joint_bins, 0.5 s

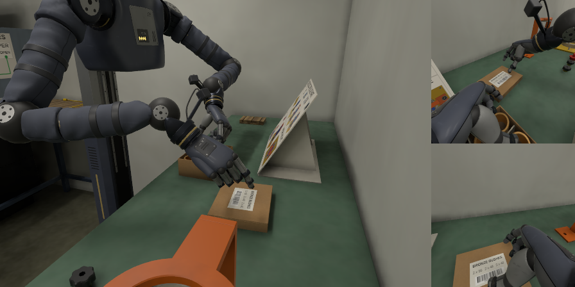R joints -3 39 -15 112 18 -49 73, 515 -255 99, 29 48 -83, 87 -50 2, 50, tips 15 3 125, 15 91 125, 6 43 74, -10 41 65, -22 39 59. L joints 49 29 -92 112 22 -41 86, 370 -98 107, -26 -52 -82, -90 43 1, 50, tips 15 -2 124, 15 -91 125, 6 -43 74, -10 -40 66, -21 -39 60. Torso joints 777. Base. Camera 674 -796 385, -34 88 -34, 93 36 -1

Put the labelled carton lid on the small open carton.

169 176 93 100 214 147 46 131 128 128 128 128 128 128 128 128 128 128 128 128 128 128 128 134 92 142 99 112 60 155 133 128 128 128 128 128 128 128 128 128 128 128 128 128 128 128 128 128 128 128
